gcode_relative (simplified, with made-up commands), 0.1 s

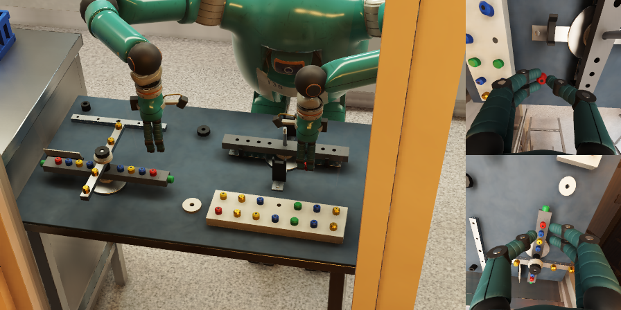R 547 -265 152, 0 1 -100, 98 22 0, 19, tips 0 -19 146, 12 17 147, -12 17 147. L 489 85 86, 1 -1 -100, -100 2 -1, 7, tips 0 12 145, 12 -11 146, -12 -11 146. Base. Camera 1830 212 1303, -73 -17 -66, -19 98 -4

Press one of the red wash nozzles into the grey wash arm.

T1 G91 G1 X0.0 Y0.0 Z0.0 A0.0 B0.0 C0.0 S19.0
T2 G91 G1 X-18.3 Y11.4 Z-0.3 A0.0 B-0.3 C-0.2 S0.0
